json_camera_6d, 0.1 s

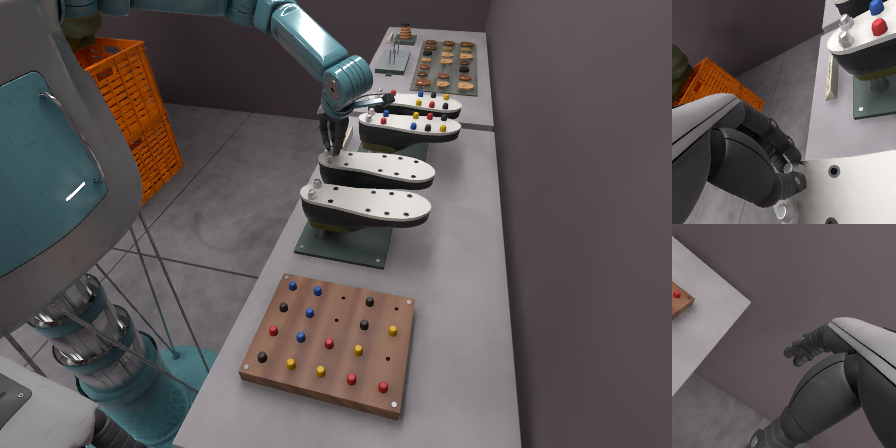R -194 190 308, 1 73 68, 94 22 -26, 96, tips 15 -12 123, 21 106 124, 4 106 125. L -4 -178 873, 1 73 68, 40 62 -67, 10, tips 16 -34 124, 23 -58 125, 6 -59 125. Base. Camera 586, -1 -73 -68
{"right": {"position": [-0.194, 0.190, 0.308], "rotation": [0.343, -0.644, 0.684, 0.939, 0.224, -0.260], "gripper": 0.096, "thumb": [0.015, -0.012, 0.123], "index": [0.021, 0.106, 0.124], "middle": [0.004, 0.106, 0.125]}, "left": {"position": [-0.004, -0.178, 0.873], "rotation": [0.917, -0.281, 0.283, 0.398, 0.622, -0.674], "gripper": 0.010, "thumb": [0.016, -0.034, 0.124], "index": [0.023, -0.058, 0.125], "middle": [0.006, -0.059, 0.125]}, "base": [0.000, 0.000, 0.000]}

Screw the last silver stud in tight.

{"right": {"position": [-0.194, 0.190, 0.308], "rotation": [0.343, -0.644, 0.684, 0.939, 0.223, -0.260], "gripper": 0.096, "thumb": [0.015, -0.012, 0.123], "index": [0.021, 0.106, 0.124], "middle": [0.004, 0.106, 0.125]}, "left": {"position": [-0.005, -0.179, 0.874], "rotation": [1.000, -0.006, -0.015, -0.007, 0.683, -0.731], "gripper": 0.000, "thumb": [0.016, -0.046, 0.120], "index": [0.022, -0.052, 0.123], "middle": [0.006, -0.052, 0.122]}, "base": [0.000, 0.000, 0.000]}
